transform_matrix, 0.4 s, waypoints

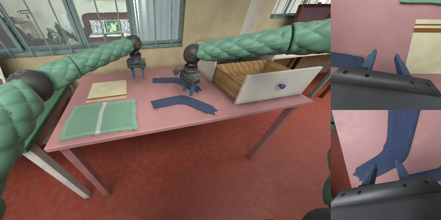R 756 -237 85, 0 0 -100, 90 43 0, 50. L 967 47 91, 0 0 -100, 14 99 0, 50. Base. Camera 149 -15 494, 75 -11 -66, -15 -99 0
right matrix: -0.430 0.903 -0.004 0.756 0.903 0.430 -0.001 -0.237 0.001 -0.005 -1.000 0.085; gripper: 0.050
left matrix: -0.990 0.139 -0.002 0.967 0.139 0.990 0.003 0.047 0.002 0.002 -1.000 0.091; gripper: 0.050
base: 0.000 0.000 0.000

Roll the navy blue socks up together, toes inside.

right matrix: -0.430 0.903 -0.003 0.755 0.903 0.430 -0.002 -0.236 0.000 -0.003 -1.000 0.086
left matrix: -0.990 0.139 -0.001 0.966 0.139 0.990 0.002 0.047 0.001 0.002 -1.000 0.092
base: 0.049 -0.089 0.033
